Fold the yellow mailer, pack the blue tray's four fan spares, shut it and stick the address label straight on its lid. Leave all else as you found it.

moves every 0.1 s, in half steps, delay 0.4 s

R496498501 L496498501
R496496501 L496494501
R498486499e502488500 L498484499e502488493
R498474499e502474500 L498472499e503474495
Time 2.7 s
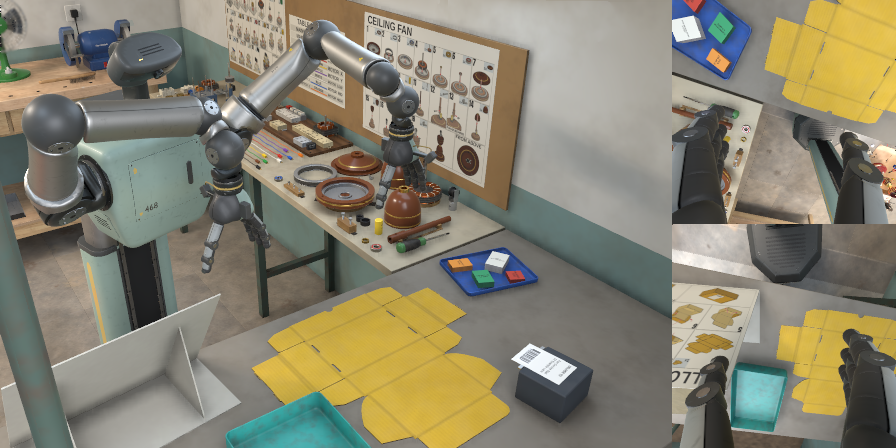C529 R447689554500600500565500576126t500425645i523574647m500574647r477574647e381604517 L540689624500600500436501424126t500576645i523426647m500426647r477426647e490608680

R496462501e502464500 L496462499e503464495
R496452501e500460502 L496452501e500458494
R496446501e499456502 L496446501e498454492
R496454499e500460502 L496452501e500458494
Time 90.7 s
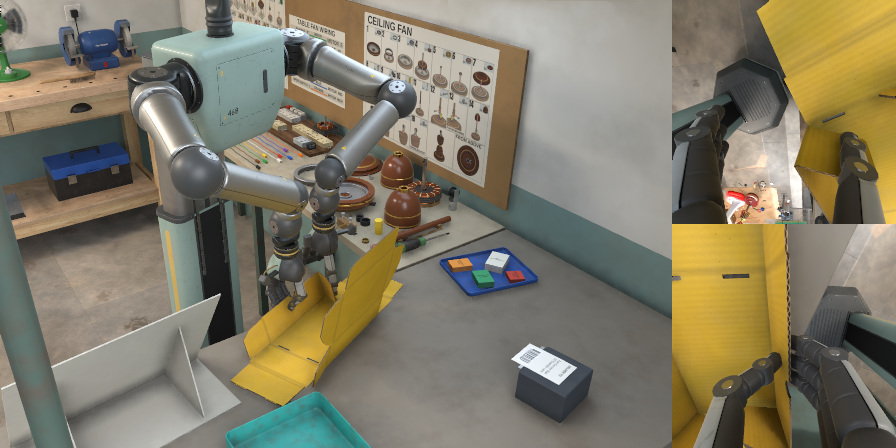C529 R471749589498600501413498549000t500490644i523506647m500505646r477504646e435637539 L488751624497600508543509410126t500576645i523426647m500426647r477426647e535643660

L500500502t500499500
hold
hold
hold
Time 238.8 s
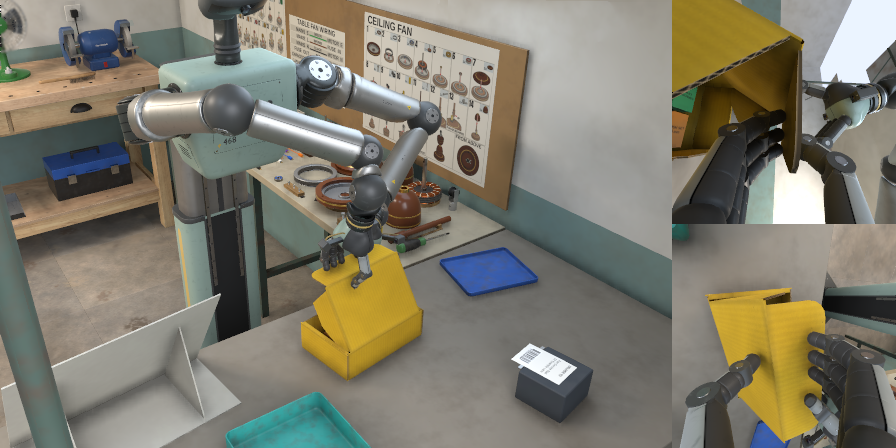C529 R506710566481596521435471571055t500463645i523535646m500535647r477536646e449612557 L514715586481499402498400502002t500512645i523493647m500492646r477492647e562670706

Rm500499500 L512500571t500512500i500487500m500484499r500485497
R496500501 L513500575t500512500i500488500m500485500r500488499
L515500568504502499500t500513500i500488500m500488500r500491500
L537496546523508492500t500513500i500488500m500490501r500492501
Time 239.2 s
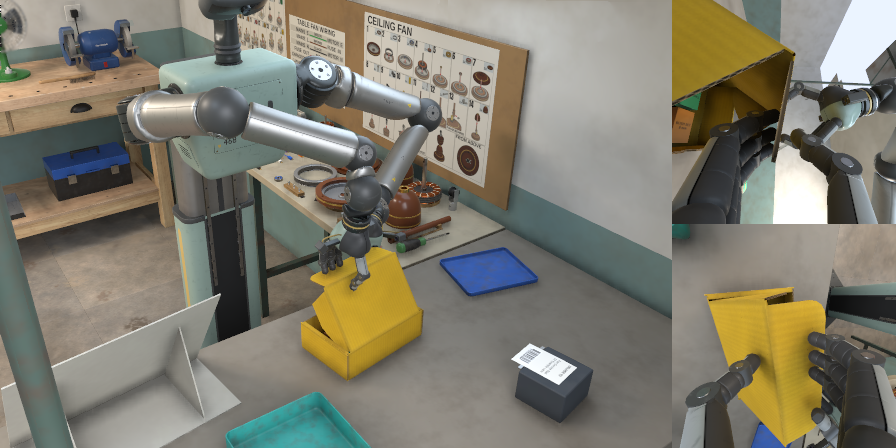C529 R505712567485597517434477572055t500463645i523535646m500536647r477536646e446612554 L515715593481499402498400502021t500520645i523483647m500482646r477479647e562667711

Rm500499500 L560488524544514485500t500512500i500489500m500492501r500492501
L572488517553518480500t500508500i500492500
L571496511556518477500t500504500m500497500
L571504505558516477500
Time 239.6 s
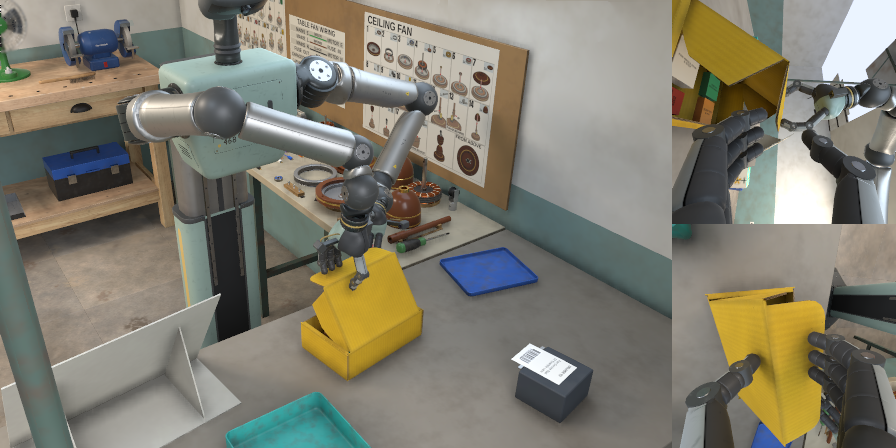C529 R505712567485597517434478572055t500463645i523535646m500536647r477536646e445612554 L521715607479506402496400495049t500533645i523469647m500466646r477467646e559656725

L572526484564518475500
L569556456570518474500
Rm500499500 L567564429560524475500e573524327
L564556409545532476500e560512305
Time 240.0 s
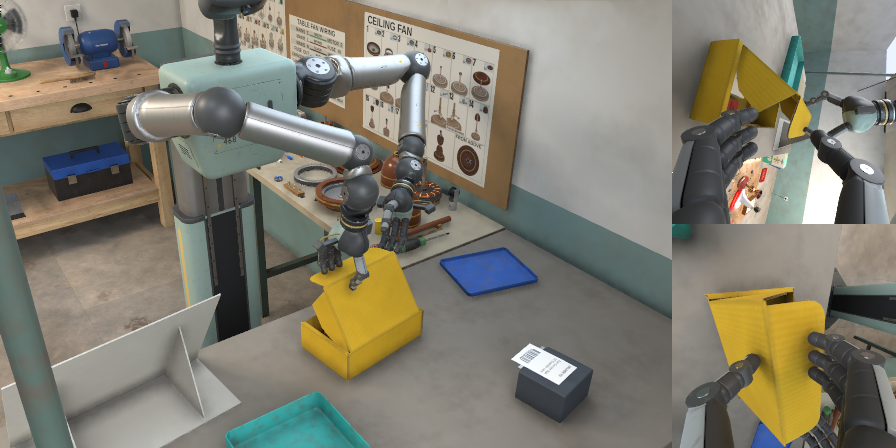C529 R505712567485597517434478572055t500463645i523535646m500536647r477536646e445612554 L536715610471547417479412457062t500540645i523461647m500461647r477461647e555641736

L558542403534538479500
Rr500498500 L551534402524542481500
Rm500498500 L534532397520544482500
L501536390518540481500
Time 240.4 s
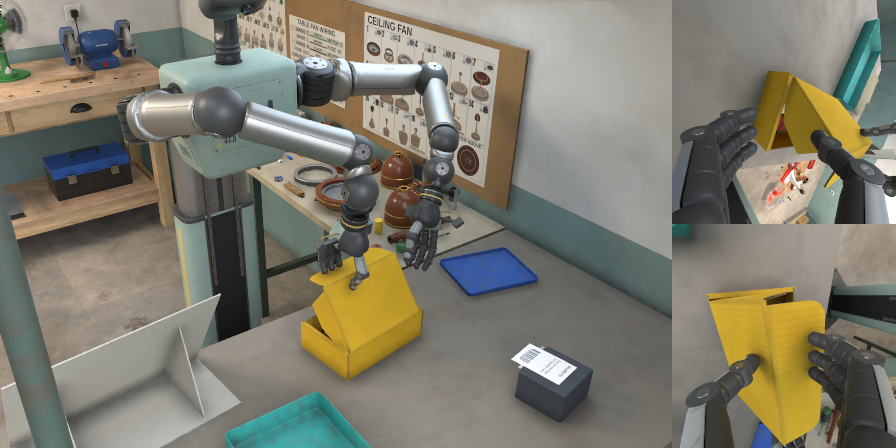C529 R505712567485597517434477572055t500463645i523535646m500536647r477536647e445612554 L552729598470582450455442432062t500540645i523461647m500461647r477461647e568645705

L470538390515536478500
L450542393515534478500
L433542399512528481500
L418540412505520486500
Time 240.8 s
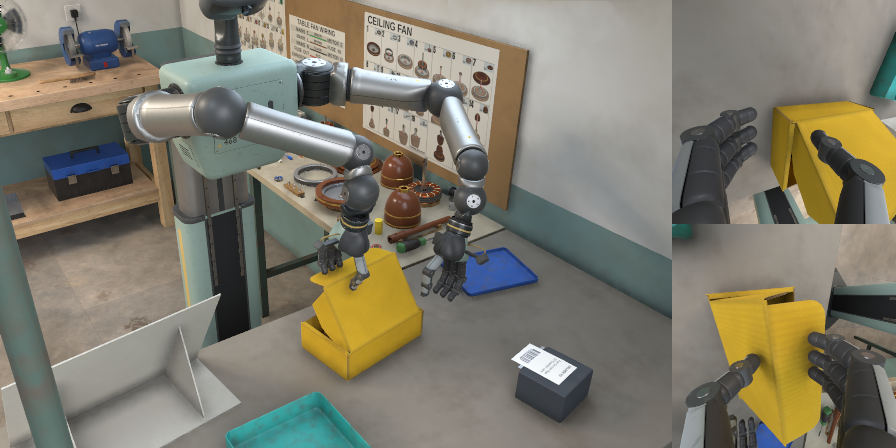C529 R505712567485597517434478572055t500463645i523535646m500536647r477536647e445612554 L561737576469592474429460442062t500540645i523461647m500461647r477461647e567644664

L428532438502514491500
L462514473
hold
L497500503
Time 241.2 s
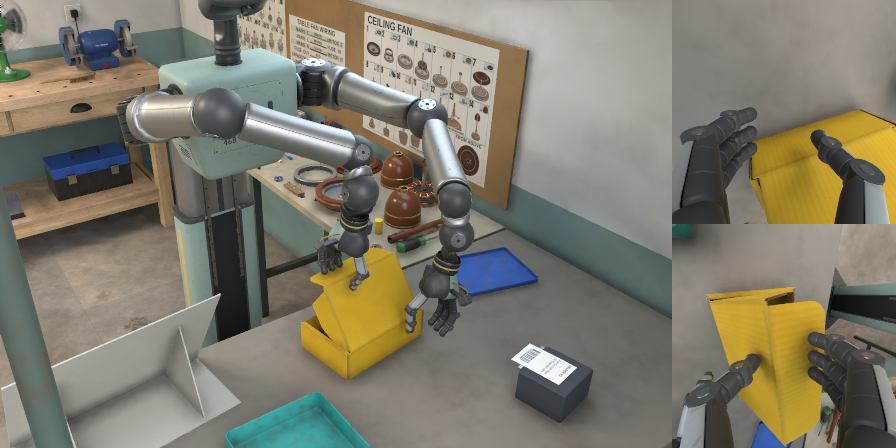C529 R505712567485597517434478572054t500463645i523535646m500535647r477535647e445612554 L548746555477597488414474456062t500540645i523461647m500461647r477461647e550646632

hold
hold
L490502509500498500500
L484506519500496500500
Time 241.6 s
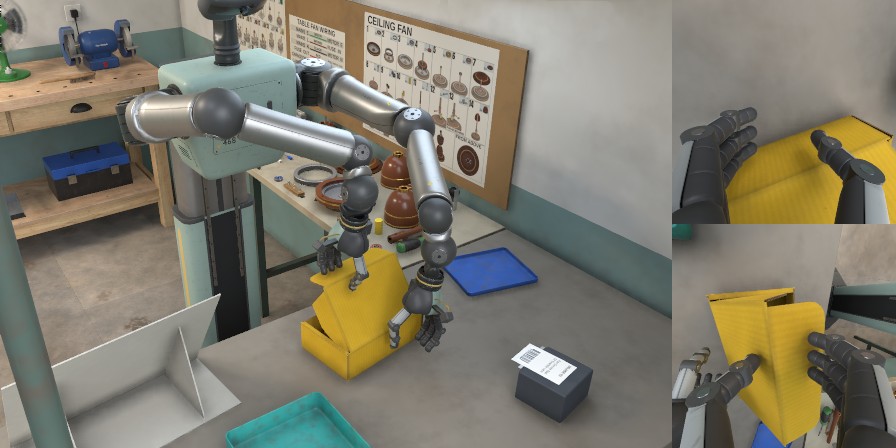C529 R505712567485597517434478572054t500463645i523535646m500535647r477535647e445612554 L544748551479597489412476458062t500540645i523461647m500461647r477461647e546647627

L483506521
R497502503498500499500 L484504517
R488514509487500489500m500500499r500500501 L484500510
R482526517476500479500e469494477 L488498509
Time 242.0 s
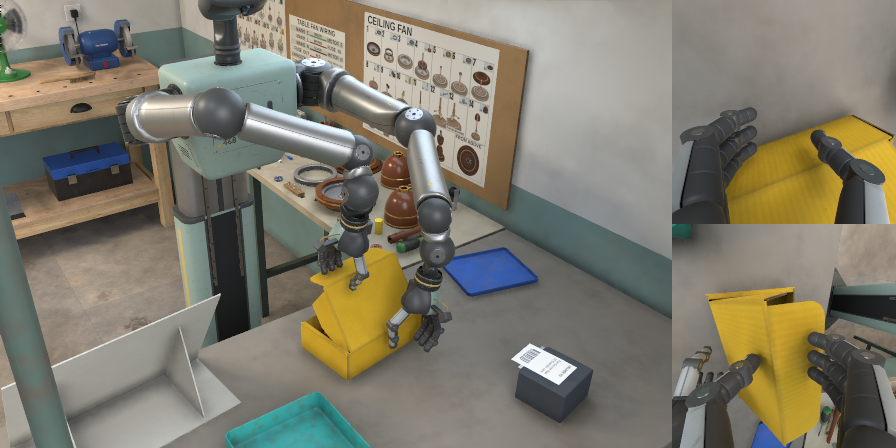C529 R505712567485597517434478572054t500463645i523535646m500535647r477535647e445612554 L543749552479597489413476457062t500540645i523461647m500461647r477461647e547648628

R482528517473500476500
R485526514475500475500m500501500r500499500
R494526508479500481500m500501501
R500524500484500486500
